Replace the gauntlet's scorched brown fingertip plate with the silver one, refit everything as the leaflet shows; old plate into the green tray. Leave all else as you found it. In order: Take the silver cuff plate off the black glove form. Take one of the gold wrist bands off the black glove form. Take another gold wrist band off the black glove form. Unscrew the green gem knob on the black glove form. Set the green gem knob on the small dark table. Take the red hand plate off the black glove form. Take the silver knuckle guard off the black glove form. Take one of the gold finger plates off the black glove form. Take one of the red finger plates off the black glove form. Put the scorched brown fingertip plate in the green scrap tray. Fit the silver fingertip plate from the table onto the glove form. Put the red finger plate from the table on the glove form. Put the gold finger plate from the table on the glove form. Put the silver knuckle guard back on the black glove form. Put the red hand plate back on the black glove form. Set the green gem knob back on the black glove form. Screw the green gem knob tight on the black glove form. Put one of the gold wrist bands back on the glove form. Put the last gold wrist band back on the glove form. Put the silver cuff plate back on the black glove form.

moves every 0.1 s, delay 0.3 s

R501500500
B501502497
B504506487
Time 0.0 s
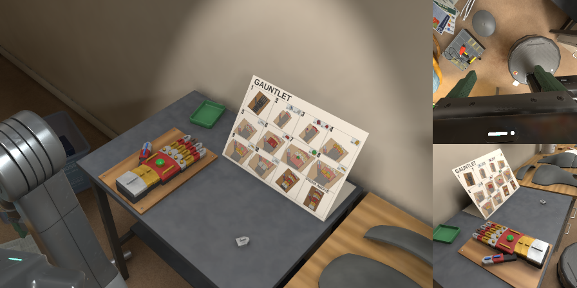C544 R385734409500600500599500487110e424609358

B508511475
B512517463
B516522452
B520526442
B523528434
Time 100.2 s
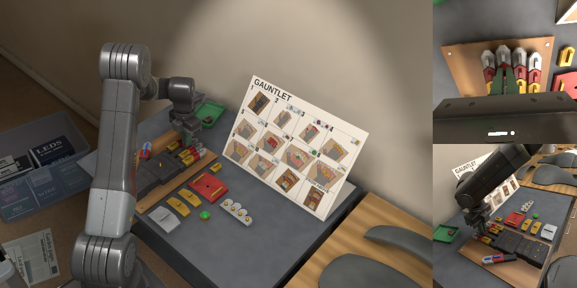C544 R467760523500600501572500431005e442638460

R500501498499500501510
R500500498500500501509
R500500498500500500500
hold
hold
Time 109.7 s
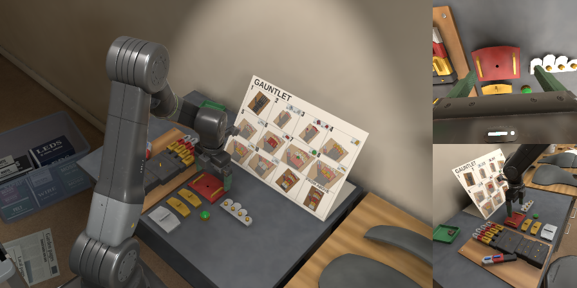C544 R493756473500600501572500430110e457621433

R520509470
R513508480
R506505490
hold
hold
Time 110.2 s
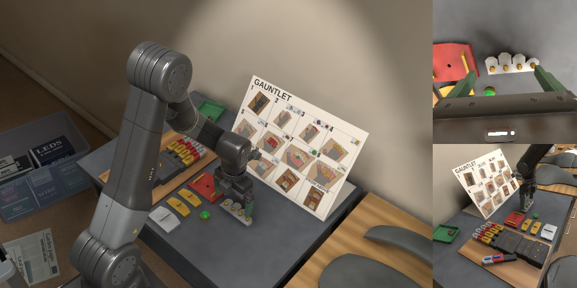C544 R507761455500600501572500431110e467622429

hold
hold
hold
R499500500
hold
hold
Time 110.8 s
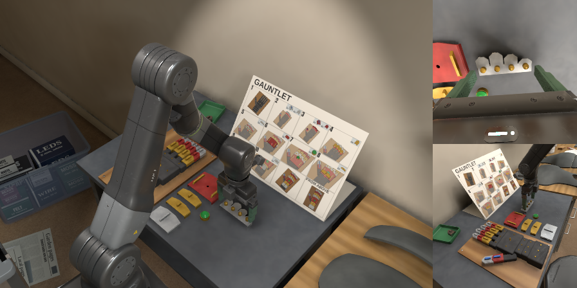C544 R508762453501600500572500430110e468623429

hold
R500504500500500501500
R500508501
R500508501500499501500
R500505500
R500504499
R499503499
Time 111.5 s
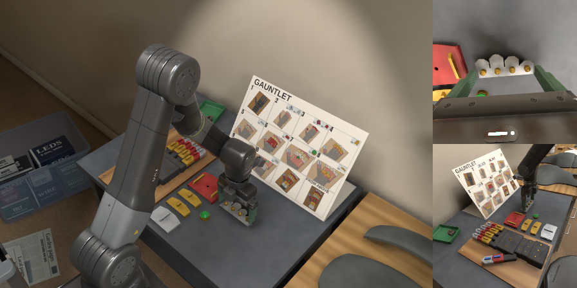C544 R508764454499600500572501431110e469625431

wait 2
R500499499500500500460
R500500499500500500460
R499500499500500500460
hold
R499499500500500500460
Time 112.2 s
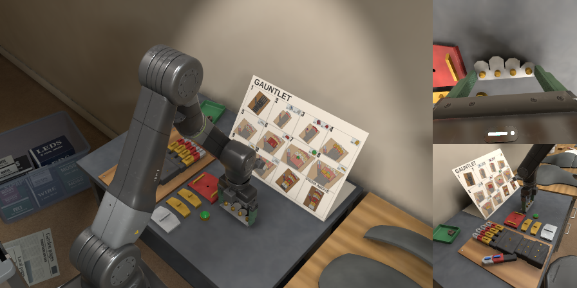C544 R508766454499600500572501431110e470626432

R500499500500500500490
R500499499500500500490
R499500499500500500490
hold
hold
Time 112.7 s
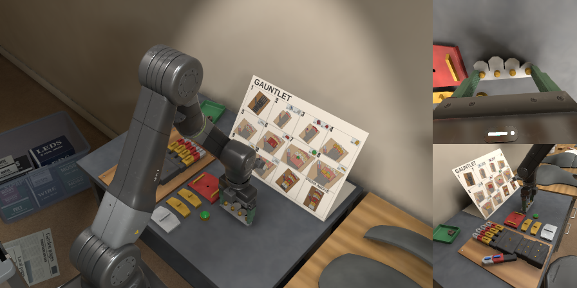C544 R508766454499600500573500431097e470626432

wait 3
R499492500
R497485503
R487478512
R476475523
R467480532
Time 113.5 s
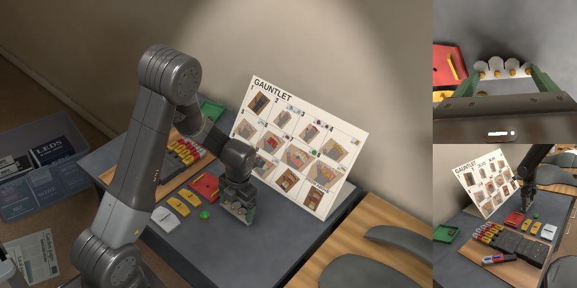C544 R507763454499600500572500431097e468624431

R463488537
R461493539
R461494538
R461495538
R461495539
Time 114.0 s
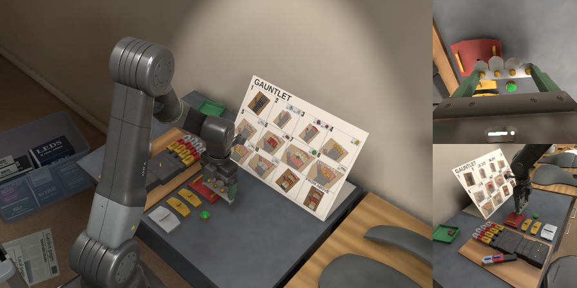C544 R490754472500600499573500431097e454620432

R461495539
R461495538
R462496538
R464498536
R471504527
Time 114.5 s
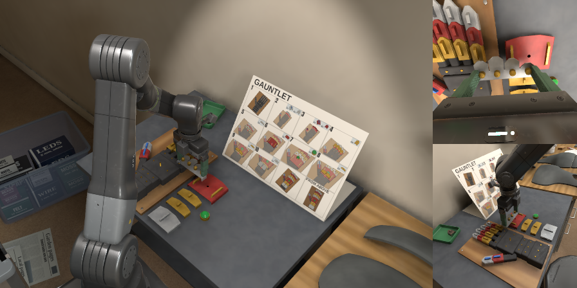C544 R469752493500600499573500431097e442622440

R481507518
R491505508
hold
hold
R501499499500501500500
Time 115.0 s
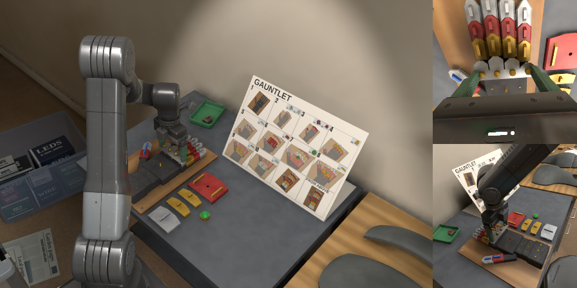C544 R456754506499600499573500431097e436627447

hold
R500499499500500500500
R500500498
R500502498
R501504498
R500506498
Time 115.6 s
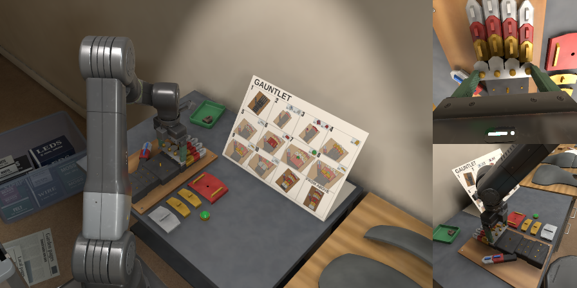C544 R456754506499600499572500431097e436627447

R500507498
R500507499
R501506499
R500505499
R500507499
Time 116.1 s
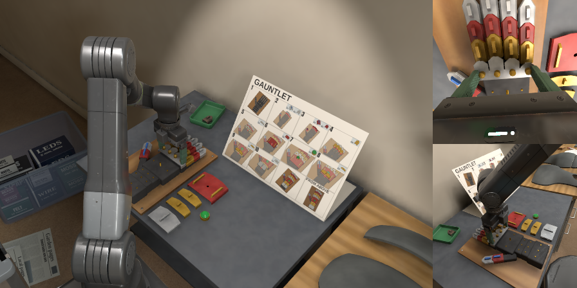C544 R456757506499600499572500431097e436628449

R500509499
R500511499
R500511499
hold
hold
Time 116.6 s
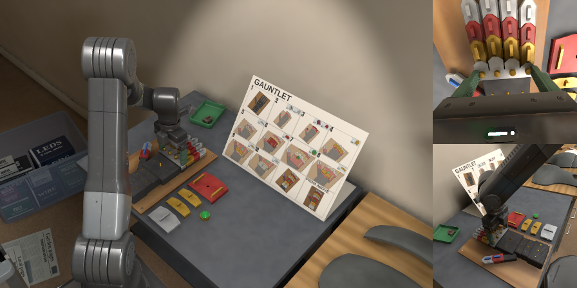C544 R456758506499600500572500431098e436629450

R500506499
R500501498500500501511
hold
R500500498
hold
hold
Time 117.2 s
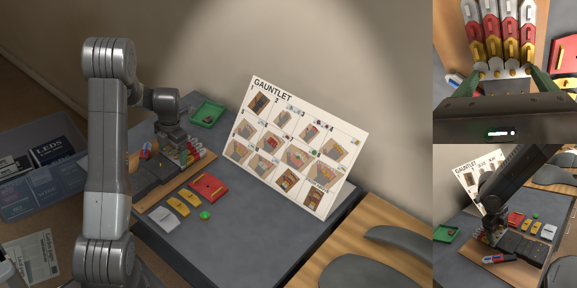C544 R456758506499600500572500431097e436629450

hold
hold
hold
R501491499
R503482497500500500494
R512480488
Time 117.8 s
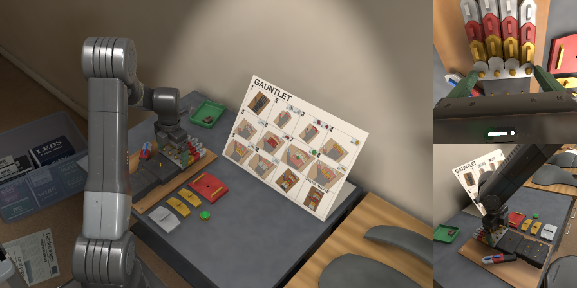C544 R456758506499600499572500431108e436629450

R522485479
R530493473
R534500469
R536504467500500499500
R536507468
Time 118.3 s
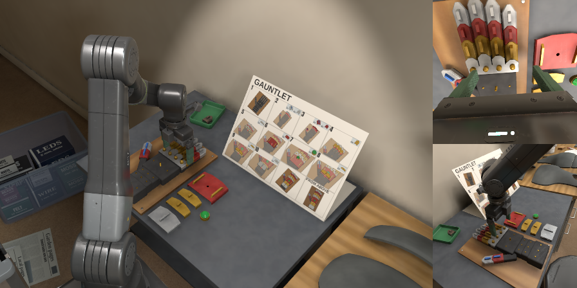C544 R465751498499600500572501431102e440623442

R534513470
R530519473
R519520481
R509517490
R503510496
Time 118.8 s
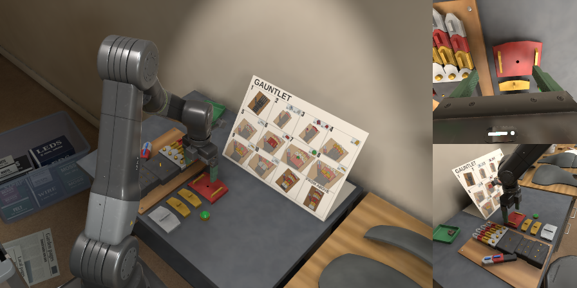C544 R483757483499600500572500431102e451623439

hold
hold
hold
R499504499501500499500
R499508499
R500508499
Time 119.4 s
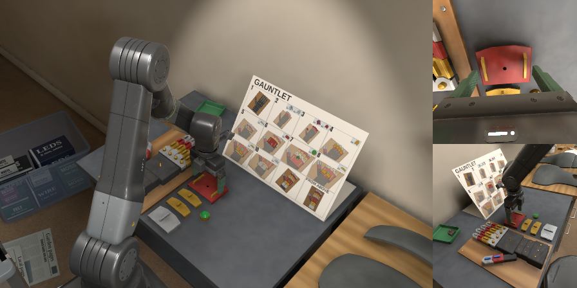C544 R486762480500600500572500431102e454625441

R500506500
R500504499
R500503499
hold
hold
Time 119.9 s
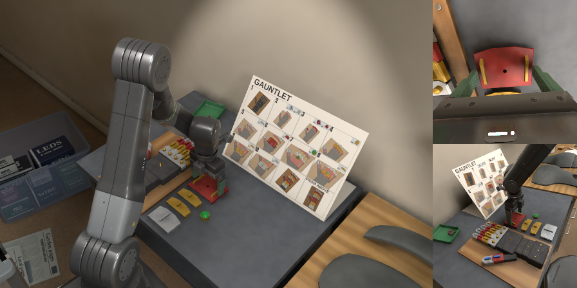C544 R486765480500600500572500431102e454627444

R500499499500500500460
R499499499500500500460
R499499499500500500460
hold
R500499499501500500460
R500499499501500500490
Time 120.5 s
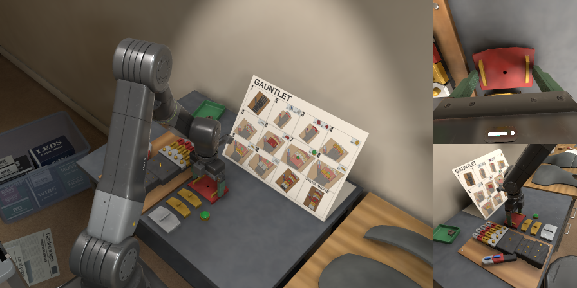C544 R486766480500600500572500431092e454628444

R500500499500500500490
R500500499500500500490
hold
hold
hold
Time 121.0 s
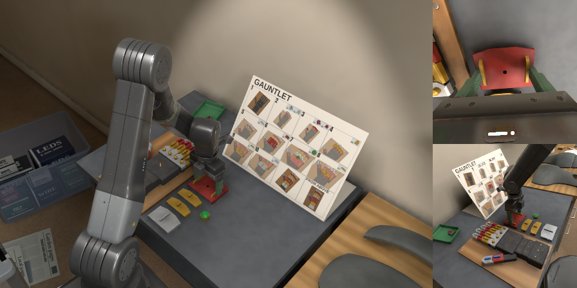C544 R486766480500600500572500431087e455628444

hold
R500492499
R498483500
R493469502
R486459505
R473462510
R461473515
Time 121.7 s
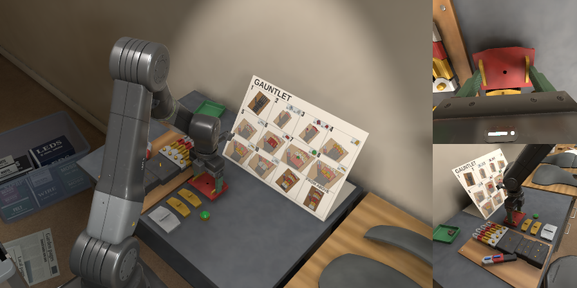C544 R485759481500600501572500431087e452624439

R453487519
R450498520
R449505520
R452508519
R463511515
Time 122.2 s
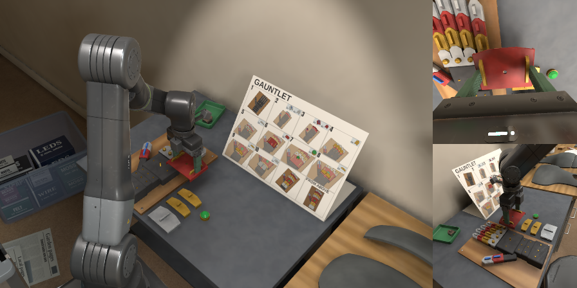C544 R464747489501600500572500431087e439618434

R476512509500501501500
R489508504
hold
hold
R500499499
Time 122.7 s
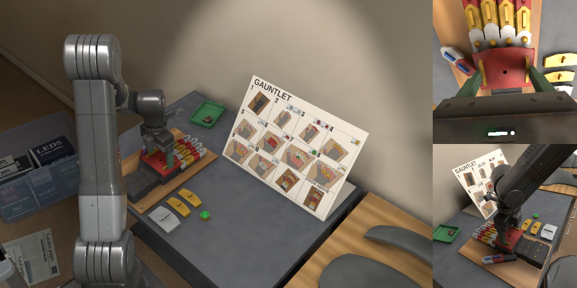C544 R447752496500600500572500430087e431622440

hold
R500502498500499500500
R500505497
R500507497500499499500
R500507498
R501507499
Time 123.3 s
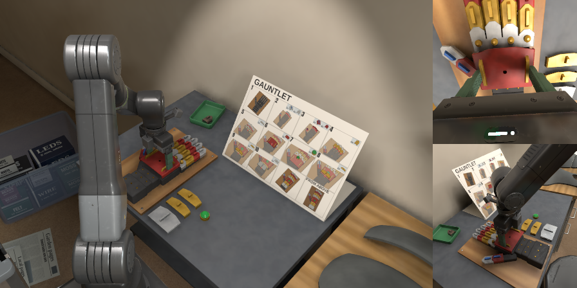C544 R447754496500600500572500431087e431622441

R501506499
R501505499
R500504499
R500504499500500500500
hold
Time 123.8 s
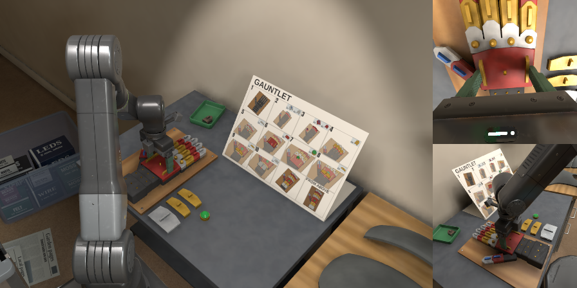C544 R447757496501600500573500431087e430624443

hold
R500502499
R500501499500500500511
R500500499
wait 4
R501487498500498500500
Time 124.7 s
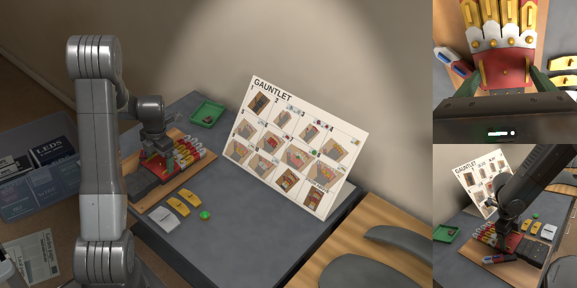C544 R447757496501600500573500431098e430624443

R504476495500496500460
R512474485500493500460
R520481474500490500460
R527493466500488500460
R532505461500488500478
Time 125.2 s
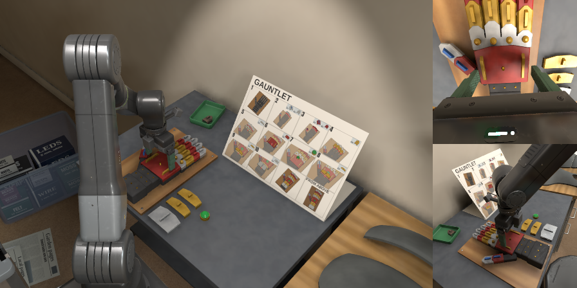C544 R449750493501600500577500436086e432620437

R534513460500487500500
R533515460500487500500
R533516460500487500500
R533516460500487500500
R533516460499487499500
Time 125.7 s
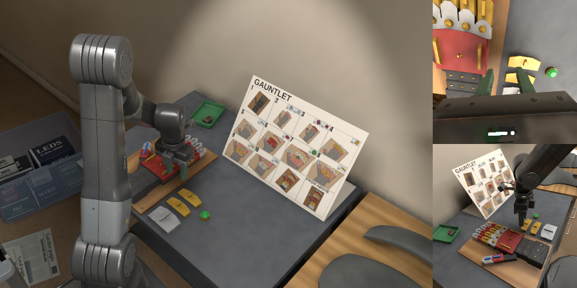C544 R466752474500600501590500456042e440616429

R531516462499488499500
R524515471500490499500
R516513481500493499500
R507508490
hold
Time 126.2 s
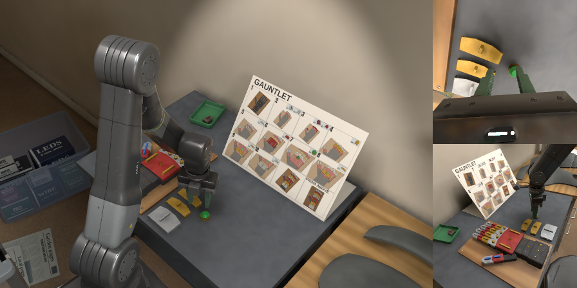C544 R482761454500600501597500477042e453618429

R500499499500500500500
hold
hold
R499506500
R499512500499500500500
